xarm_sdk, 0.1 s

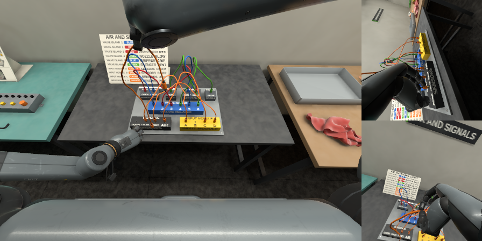R 475 99 516, 8 33 -94, 97 -23 1, 0, tips 17 37 108, 24 51 109, 6 45 63, -14 42 56. L 407 218 133, 62 28 -73, -45 89 -5, 25, tips 17 -26 123, 25 -67 125, 6 -67 125, -14 -68 121. Base. Head 0 57. Camera 121 0 714, 54 0 -84, 0 -100 0
right.set_servo_cartesian([474.7, 98.6, 516.3, 179.6, -20.2, 77.1])
right.set_gripper_position(0)
right.move_thumb(17.4, 36.9, 107.6)
right.move_index(24.3, 50.8, 108.9)
right.move_middle(5.6, 45.1, 63.5)
right.move_ring(-13.5, 42.4, 56.2)
left.set_servo_cartesian([406.8, 218.5, 133.3, -176.1, 42.9, -150.3])
left.set_gripper_position(221)
left.move_thumb(17.2, -25.9, 123.5)
left.move_index(25.4, -67.3, 124.8)
left.move_middle(5.6, -67.3, 124.6)
left.move_ring(-14.4, -67.6, 121.3)
base.move(0.0, 0.0, 0.0)
head.move(0.0, 57.3)

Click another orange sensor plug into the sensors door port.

right.set_servo_cartesian([465.3, 139.7, 512.1, 179.6, -20.1, 72.6])
right.move_thumb(17.8, 43.3, 104.5)
right.move_index(23.3, 45.0, 105.1)
right.move_middle(5.6, 45.1, 63.4)
right.move_ring(-13.4, 42.5, 56.1)
left.set_servo_cartesian([400.9, 240.6, 127.2, -176.1, 42.8, -150.3])
left.move_thumb(17.0, -25.6, 123.5)
left.move_index(25.8, -67.2, 124.8)
left.move_middle(5.6, -68.0, 124.4)
left.move_ring(-14.6, -67.0, 121.1)
